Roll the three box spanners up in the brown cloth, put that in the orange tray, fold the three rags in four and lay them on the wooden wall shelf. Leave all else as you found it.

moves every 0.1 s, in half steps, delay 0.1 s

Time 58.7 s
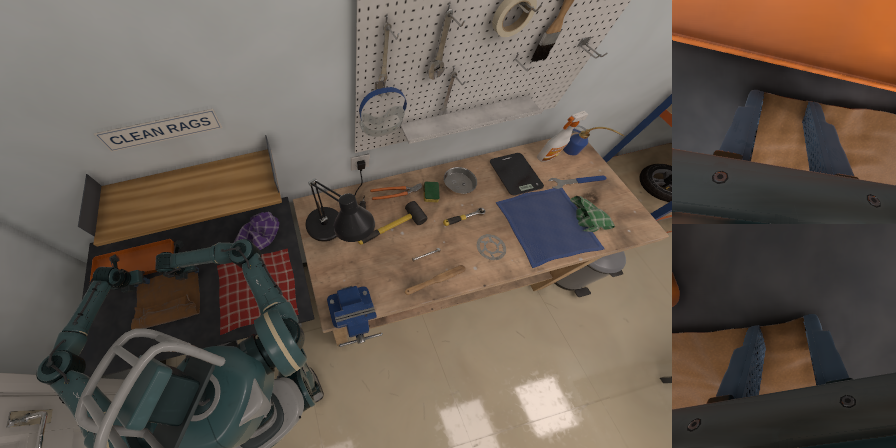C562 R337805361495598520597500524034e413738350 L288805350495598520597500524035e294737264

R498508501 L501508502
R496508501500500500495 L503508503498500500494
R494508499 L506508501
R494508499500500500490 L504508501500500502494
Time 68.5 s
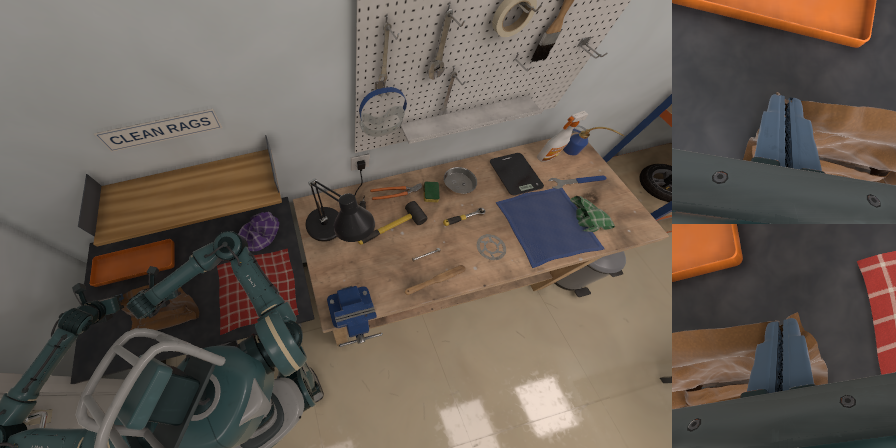C562 R340770336486582555597500524002e410714346 L295770325487582555597500523002e281726223

R508498469 L508498467
R510498459 L511498457502500500500
R512500453 L512500453
R514502452 L512502453e504500458
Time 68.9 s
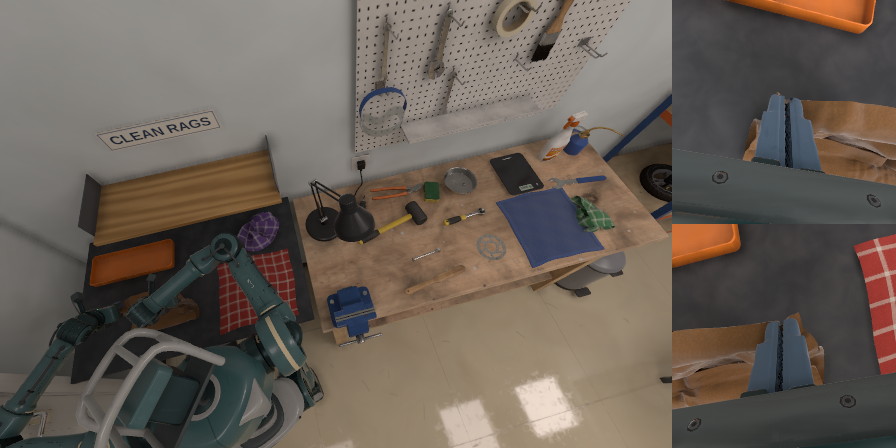C562 R342769329486582555597500524002e409714344 L297769317486582556597500524002e281726216

R512504451 L514504454e505500456
R512506453e483482479 L514506454e507502456
R512510451497500497500e483478477 L512510453496500499500
R514514454493500496500 L512512453495500497500
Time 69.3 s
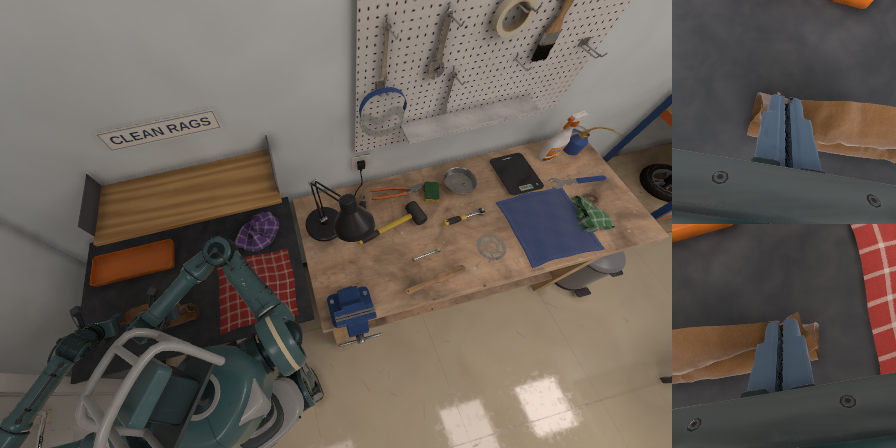C562 R345770318486582555597500524002e405712341 L300770307486582556597500524002e282727206

R514518454490500498500 L512518453491500496500
R512522453488500497500 L511524455486500497500
R511526455488500497500 L511524457486500497500
R510530459486500497500 L510528459486500497500
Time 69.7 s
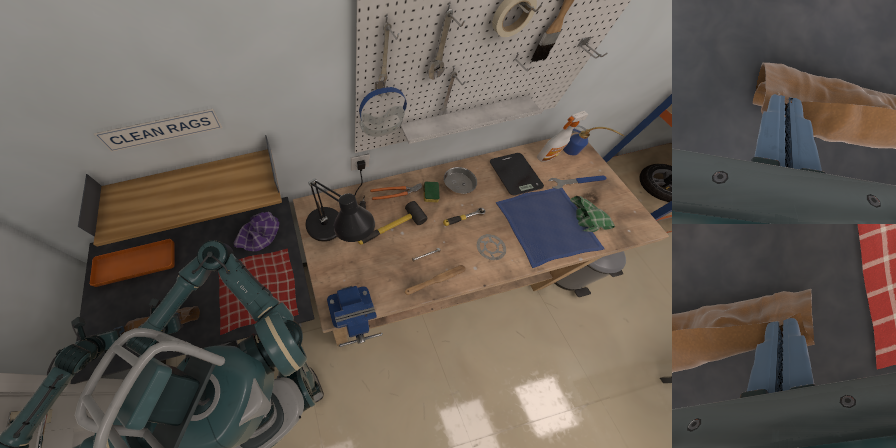C562 R347774308488586549597500524002e401712338 L302774297488586549597500524002e283728199

R510534461486500497500 L510532461486500497500
R509536463486500497500 L509536465486500497500
R508538467488500497500 L508538467486500497500
R507540471490500498500 L510540469490500498500
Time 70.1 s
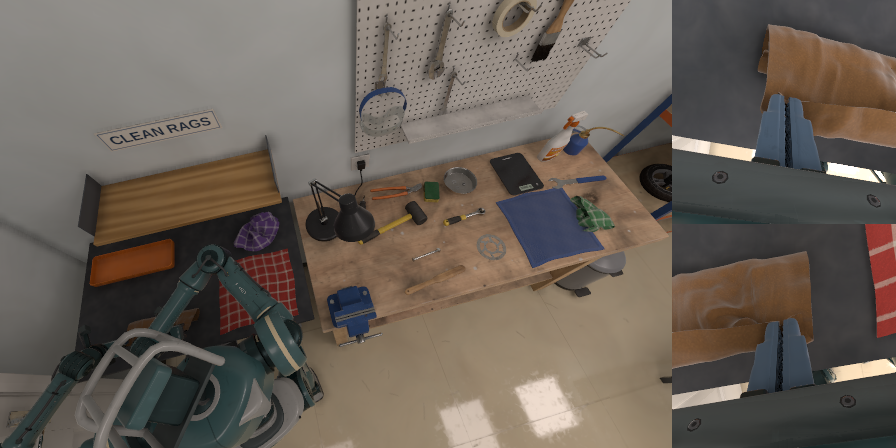C562 R349782300490591540597500524002e399718337 L304782289491591540597499524002e285730195

R507542473492500498500 L509542473494500499500
R506544477 L506542477496500499500
R505544481 L505544481
R503544486e493534496 L504546484
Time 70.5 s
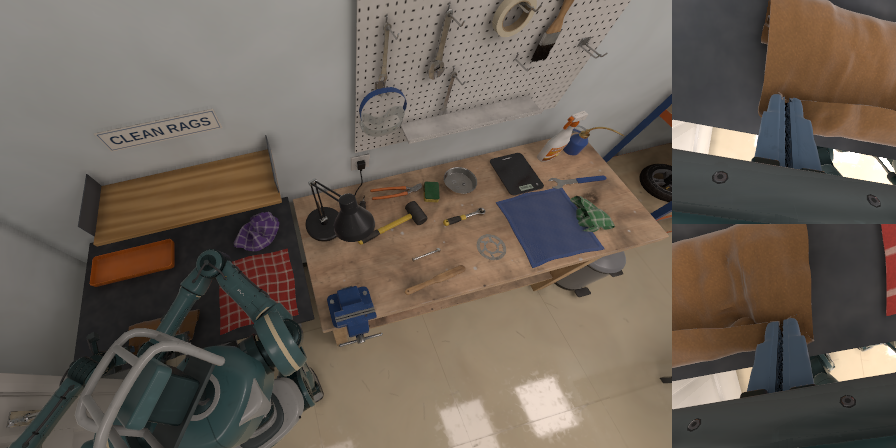C562 R351793294491593537597500524002e395725335 L306792282492593536597499524002e286732192

R502542490e495540497 L502544490e501506496
R501534494 L501536494
R501522496 L500524498
R500514498 L500516498
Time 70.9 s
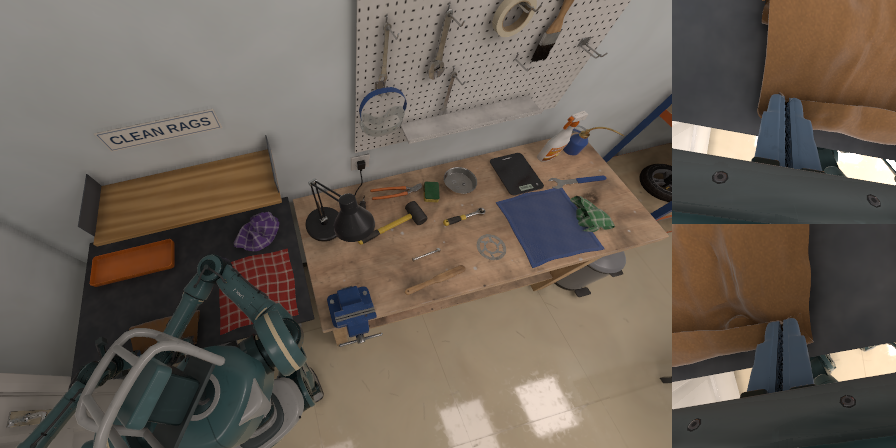C562 R351800292491593537597500524002e394731334 L306800281492593536597499524002e286733192

hold
hold
hold
R504498499500500500526 L497498497500500500526
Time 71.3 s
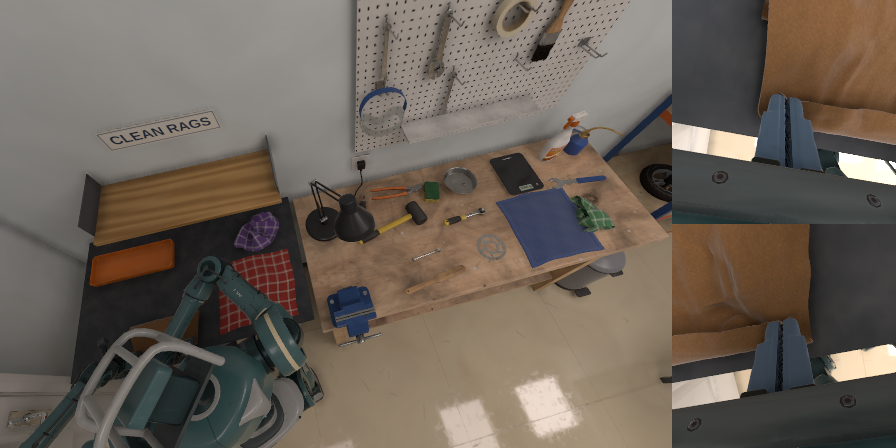C562 R351801292491593537597500524002e394731334 L306801281492593536597499524002e286734192

R508498500 L493498496
R510498500 L493496496
R508496500 L493496496
R509496498 L493496494
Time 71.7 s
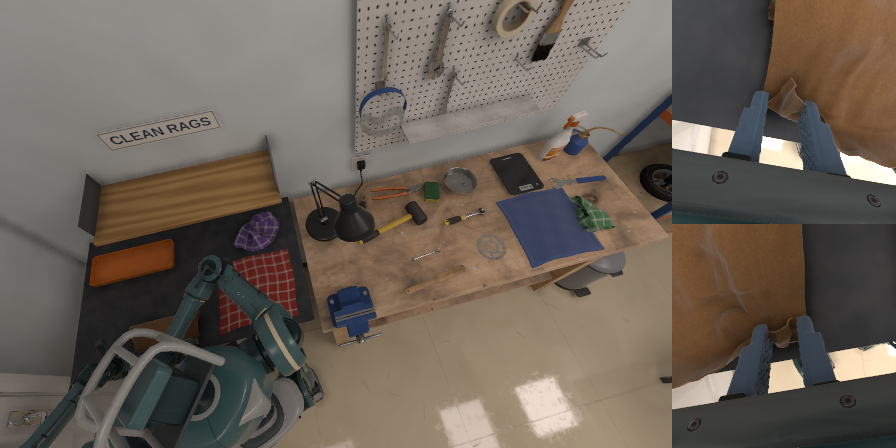C562 R353800292491593537597500524027e395731334 L305800280492593536597499524028e286733190

R509496498 L493496494
R507492496496500499500 L496492493496500499500
R508486492492500498500 L499484489490500500500
R515476491488500497500 L500474484484504498500
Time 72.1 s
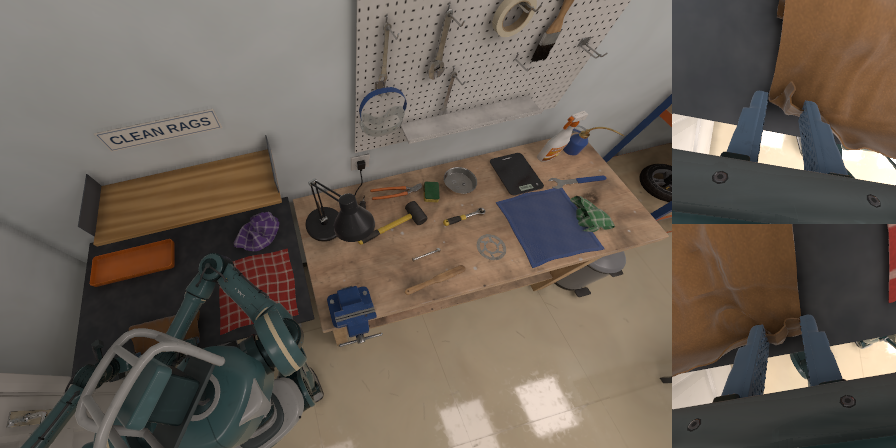C562 R355799291491593535597500524028e395730335 L304799279492594534597500524028e287733189

R520468495486502497500 L502468482482508498500
R525466506488504499500 L504470493485516502500
R530466520490504500500 L505474503490524506500
R533468533492504498500 L506478510494530507500
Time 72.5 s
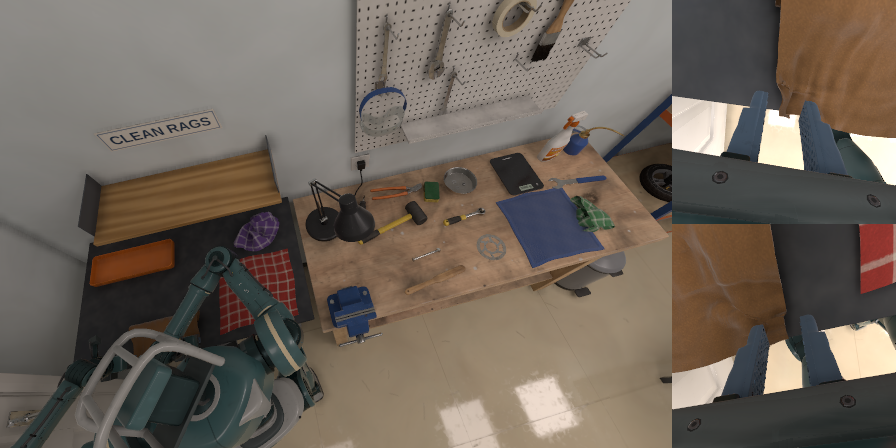C562 R359792291493596526597501522028e400729340 L304792276494597524599503515028e286732190

R535472540494506499512 L505480512496532507540
R535474542496508499500 L507482512498532508540
R534474544496506501500 L507482512498532508540
R532476547496506501500 L509482513498532508537
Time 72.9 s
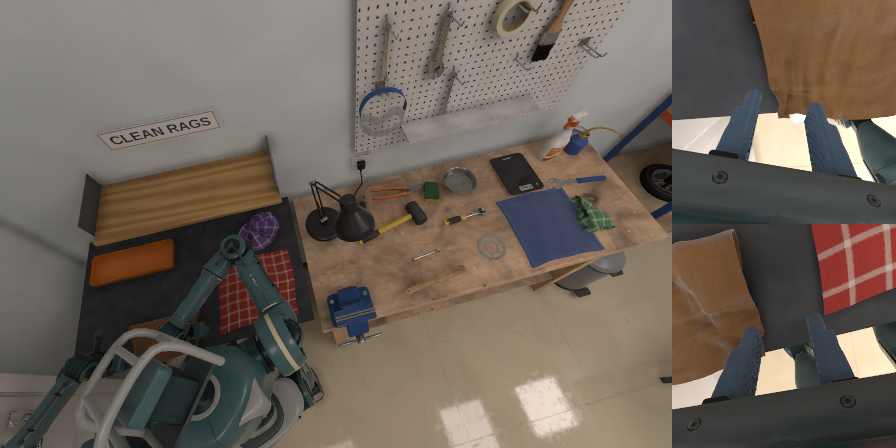C562 R367786300494597522598502518040e411726348 L306788278494597523599509490042e285731194

R527478550498508501500 L509484515500532508500
R524484553502510500500 L512492517500532508500
R521488557502510500500 L516498520500532510500
R520488559501508502500 L519502523501530511500
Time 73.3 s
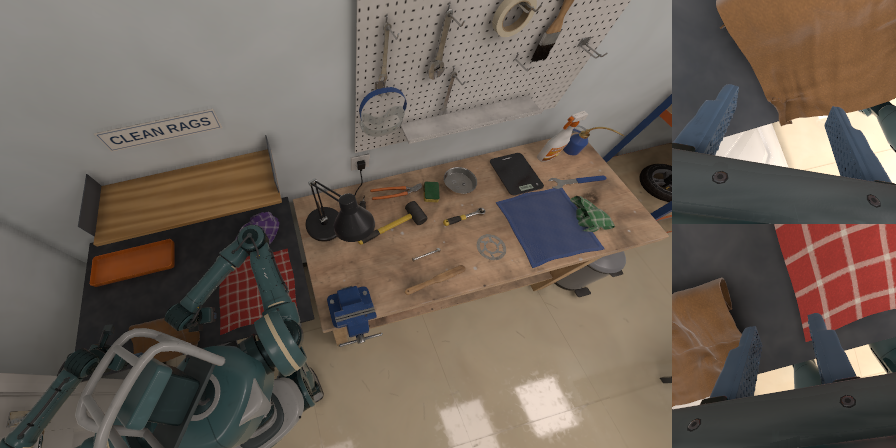C562 R373781311495598521599503512040e424724355 L308785282493597524593515466075e284730198

R518488558503508503500 L521502524501530511500e492492531
R518488558503510503500 L519502523501532511500e493490529
R518488558503510503500 L519502523501532511500e494492532
R518488558503508503500 L521504524501530511500
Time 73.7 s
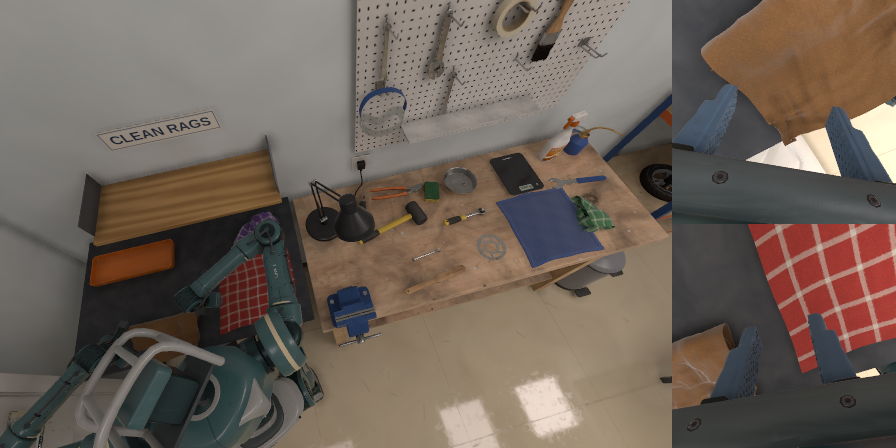C562 R378778325494597523600506504040e440723360 L313786288491596528579524443075e282728207

R517490554501508502500 L519502523501530511500
R513492540502508500500 L519502523501532511500
R506496524502504500500 L519502523501532511500
R503498511 L519504523501530511500
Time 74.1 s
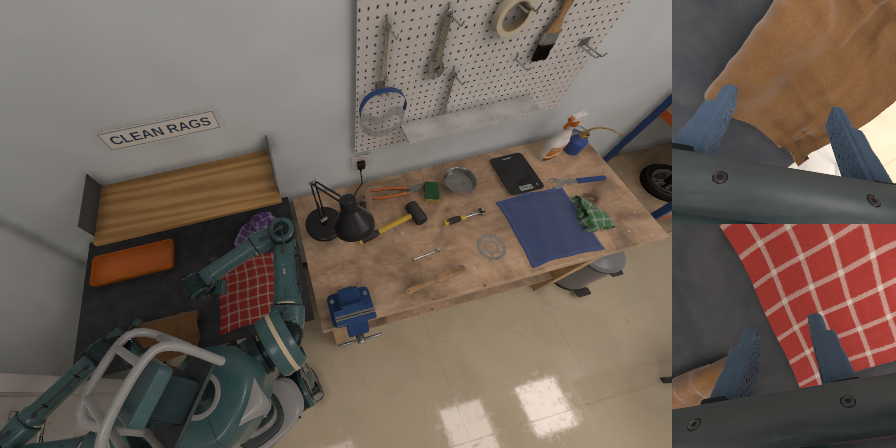C562 R381777334494597525600507499040e447722360 L317786292490595531563530428075e281728212

L521504524501530511500
L521502524501532511500
L519502523501532511500
L519502521500530510500
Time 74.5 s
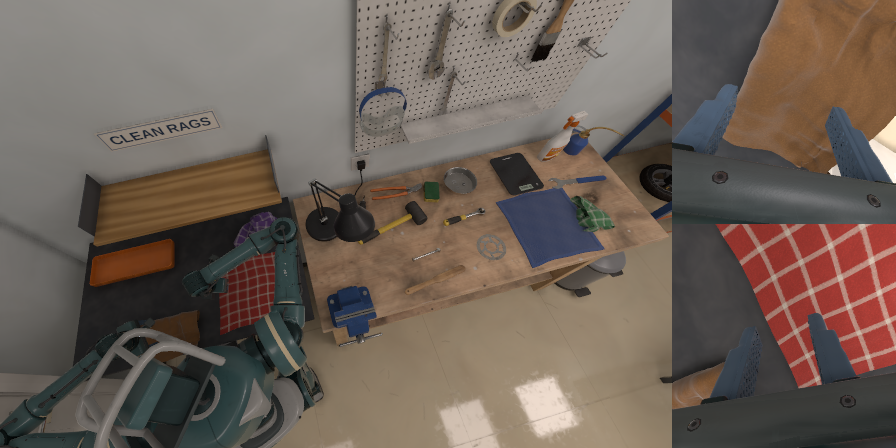C562 R381777335494597525600507499040e448722361 L322787297490594534542535416075e280727219

L517502521500526508500
L515502516502520507500
L510502509501514504500
hold
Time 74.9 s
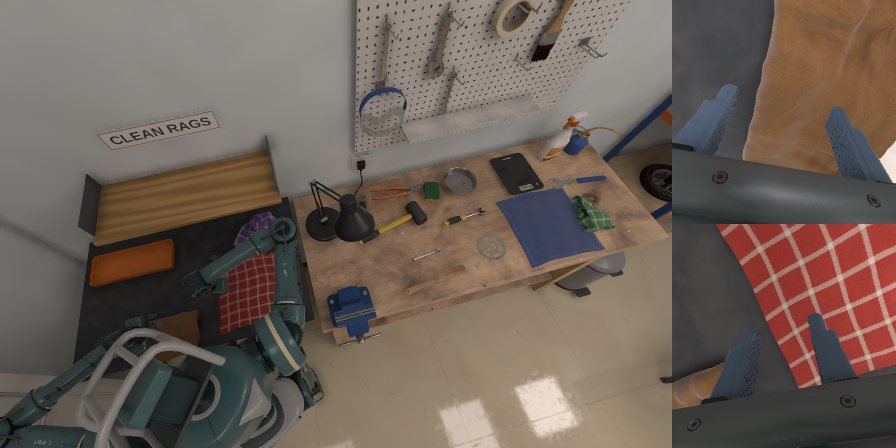C562 R381777335494597525600507499040e448722361 L325788301491593536524537410075e281727225

hold
hold
L499500504498500500460
L499502506494500499460
L498504508486500497460e502488523
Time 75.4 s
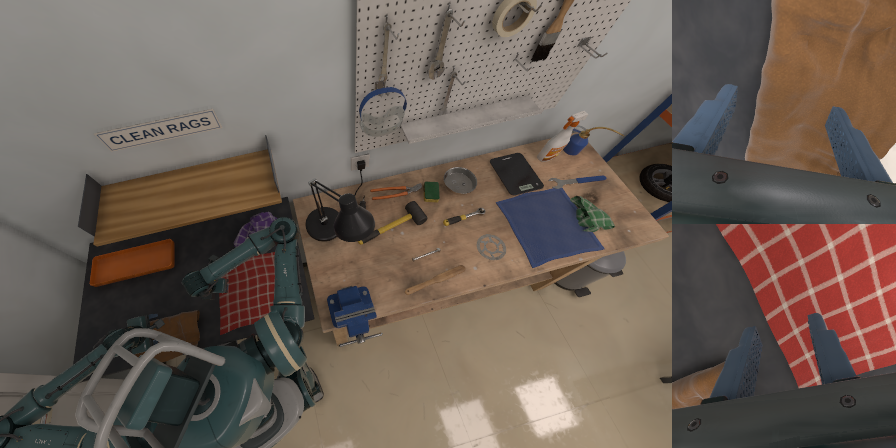C562 R381777335494597525600507499040e448722361 L325788302491593536522537410073e281727226

L497504512483500496460
L497506514481500495460
L495508513479500495460
L495512511479500495463
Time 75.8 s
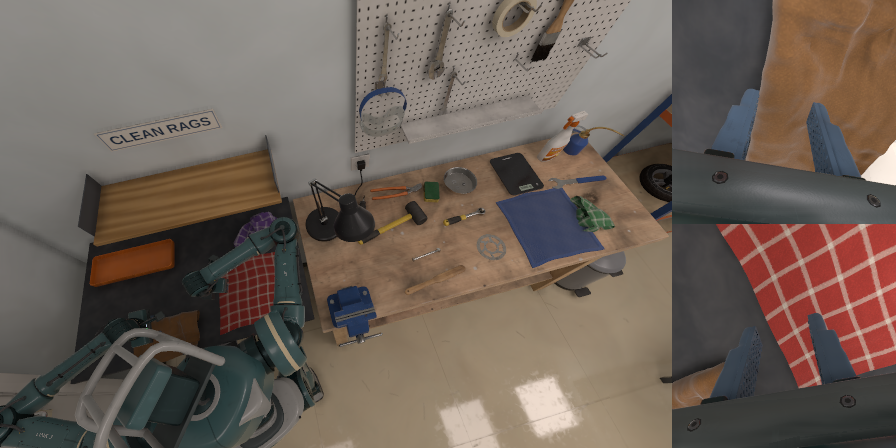C562 R381777335494597525600507499040e448722361 L325789304494597524523525406037e281725232

L497518512479500495500
L498524510479500495500
L498526508481500495500
L499520506486500497500
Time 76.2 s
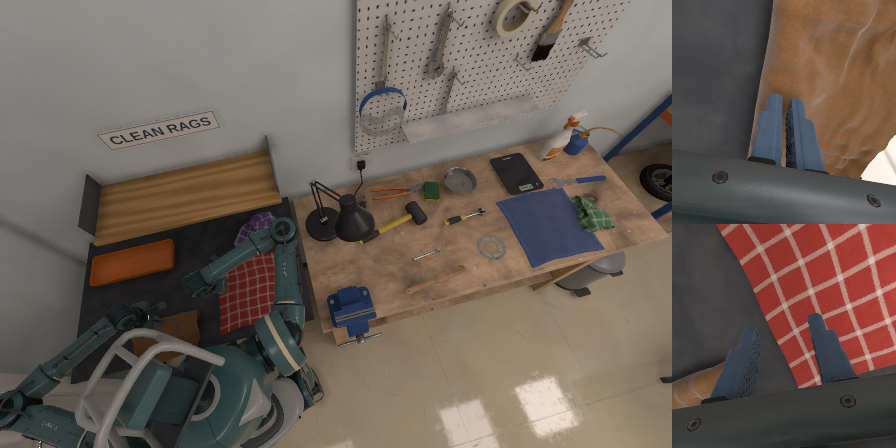C562 R381777335494597525600507499040e448722361 L324792307498600508524508403001e283726241

L499514504492500498500
L500508502496500499500
hold
hold
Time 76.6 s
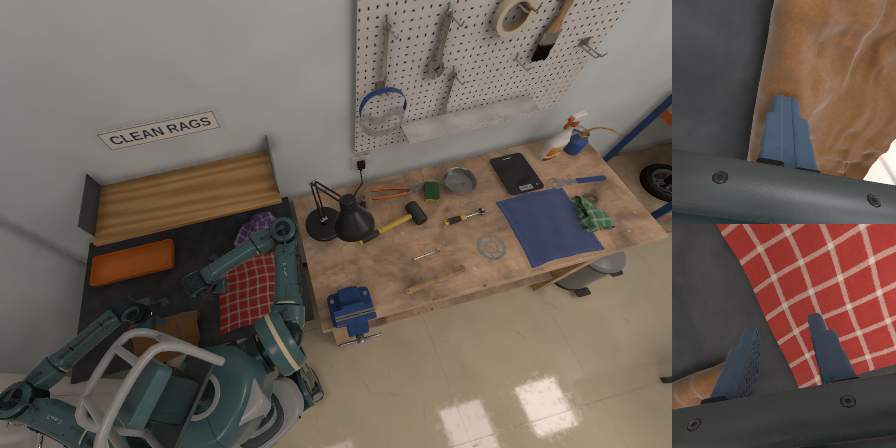C562 R381777335494597525600507499040e448722361 L324796308500600500524500403000e284727245

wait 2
L500502500
L500504500
L500504500
hold
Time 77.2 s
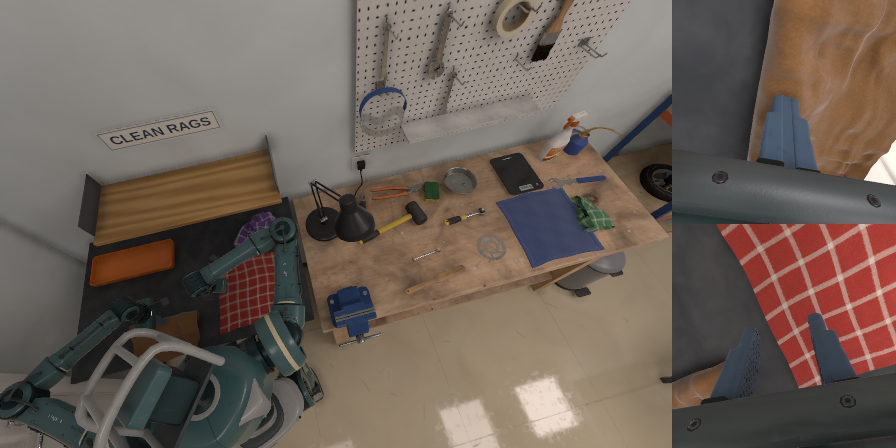C562 R381777335494597525600507499040e448722361 L324796308500600500524500403000e284728245

L500502500
L500504500
L500504500
L500504500
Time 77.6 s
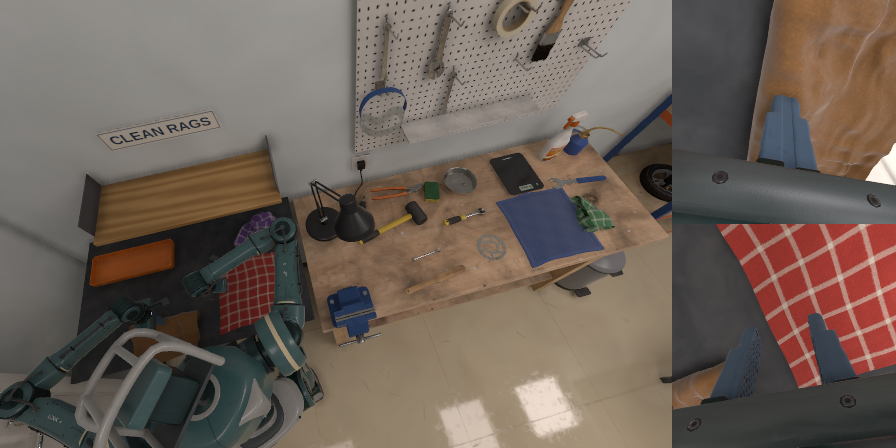C562 R381777335494597525600507499040e448722361 L324797308500600500524500403000e284728245

hold
L500502500
hold
hold
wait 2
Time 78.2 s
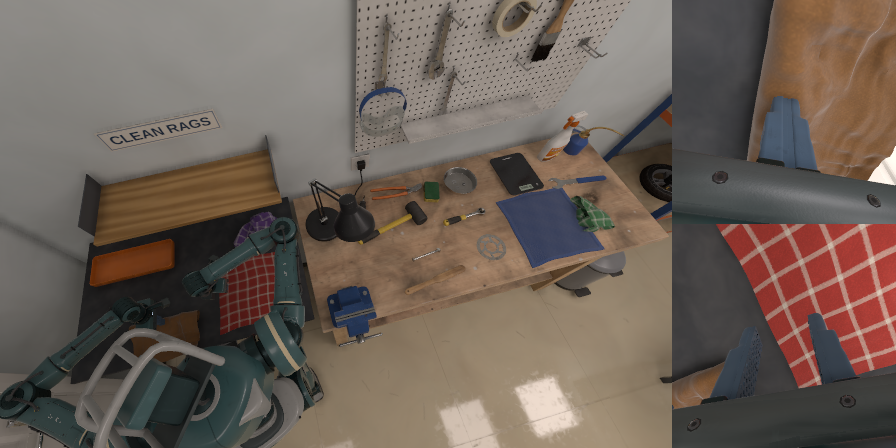C562 R381777335494597525600507499040e448722361 L324797308500600500524500403000e284728245

L500502500
L500504500
L500506500
hold
L500504500
